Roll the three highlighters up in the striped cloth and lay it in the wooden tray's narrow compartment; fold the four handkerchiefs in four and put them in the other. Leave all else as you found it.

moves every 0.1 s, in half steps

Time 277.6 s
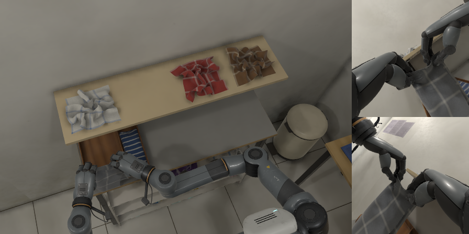C560 R452806375438570535439429535000t517541622i524556624m506556624r487551621e582800376 L432806368498570571502571430000t517459622i524445625m506446624r487451621e452794233

R570474495e557498524 L568474494502502501500
R580494509500502500500e570500525 L578494508499502502500t502487495i499511496
R583506519e576506520 L581506518498504499500t502485494i499512495
R581514522499502497500e579510515 L581512522498504499500t502484494i499513495
R581514522499502497500e581508510 L581514522497504501500
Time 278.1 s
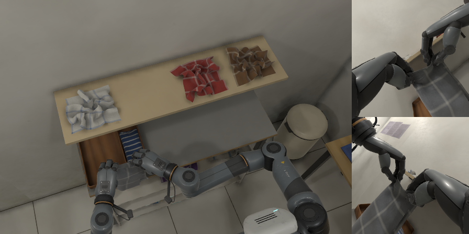C560 R473804377439570536439429535000t517541622i524556624m506556624r487551621e601801381 L453804371500570571500571430000t517458622i524445625m506446624r487451621e451790232

R581514522501504498500e583504506 L579516524497504501500
R582514525499504497500e585502500 L581516524498504499500m500505498e476484538
R580516526e586500497 L580516526498504499500t502484493r500501500
R580518526499502497500e588498491 L580518526497504501500
R578522525499504497500e586496486 L579522528497504501500
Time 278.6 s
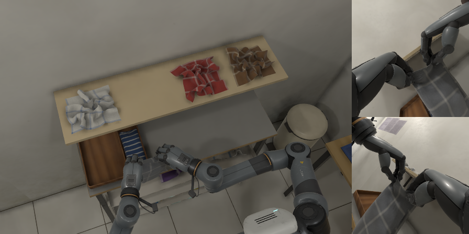C560 R495808384441571537439430537000t517541622i524556624m506556624r487551621e625802381 L476808377502571570498570429000t517458623i524445625m506446624r487451621e444785243

R577524527e586494479 L579524528497504501500
R577528529499502497500e583492474 L575528527
R575532527499502497500e581492469 L573534528496502501500
R572538525499504497500e576494465 L573540528496504501500
R570542525499504497500e569496461 L572544525496504501500
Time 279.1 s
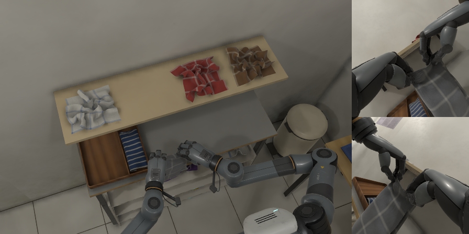C560 R516816391443573538439432540000t518541622i524556624m506556624r487551621e647800373 L496816384504573568496568427000t517458622i524445625m506446624r487452621e439792263

R568548524e567498456 L572550523497504501500
R564552523498502499500 L569554522497504501500
R556560522498502499500 L558560523
R543568522499502497500m500495498 L547566523498502499500t502487495i499512496m500504498
R527572531e513530470 L530572530498502499500t501492497i499508497m500502499
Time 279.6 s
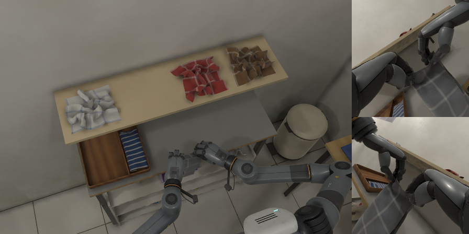C560 R532832397445574539439433542000t518542622i524556624m506554624r487551621e661803361 L512832391505574567494567426000t517458623i524445625m506446624r487452621e447813276

R513572541t501514494e497540478 L514572539t501494498
R502568549e484548484 L502568549
R493562557e472554488 L493562557t501492497
R484554562498500499500e462552493 L484552562t502490497i499509497m500503499
R479546567e454550499 L477542566t502488495i499510496m500504498
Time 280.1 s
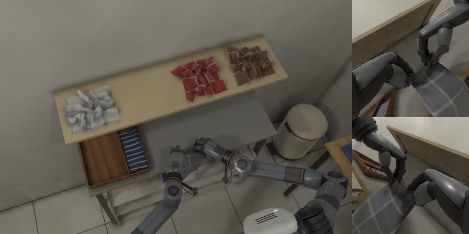C560 R532850411445575538438433542000t517542622i524556624m506554624r487551621e656816357 L513850405505575566494567426000t517459623i524445625m506446624r487452621e455824284

R475538572499500497500e446546502 L473536571498500499500t502486495i499512496
R471532575497500497500e439544504 L473530575496500501500t502484494i499513495m500505498
R471526575497500497500e435540504 L473524577496500501500t502483493
R473524575498500495500e430534507 L473522577496500501500
R473518577498500495500e428516519 L473516577494500500500i499513495
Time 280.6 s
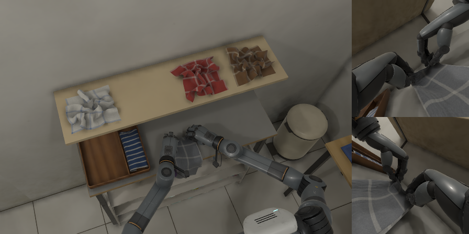C560 R525859432447577536436436543000t517542622i524556624m506554624r487551621e638828358 L505859425505577564494564423000t517459623i524445625m506446624r487452621e461826299

R473516575496500492500e431500528 L473512575491500501500
R478512562496500492500e443492531 L476508562491500501500
R484506545496502494500 L482504545494500500500
R492500523 L492500523
R498498506 Lt502486495i499512496
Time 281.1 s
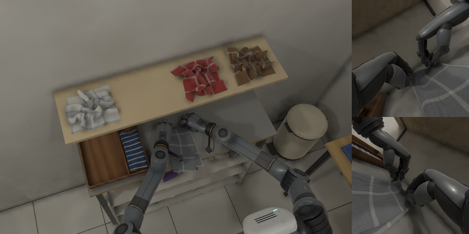C560 R520862447452581533433441546000t517542622i524556624m506554624r487551621e625827364 L500861440505581558493559419000t517459623i524445625m506446624r487452621e465822311

Lt501491497i499508497m500503499
Lt501493498i499507497m500502499r500501500
hold
hold
hold
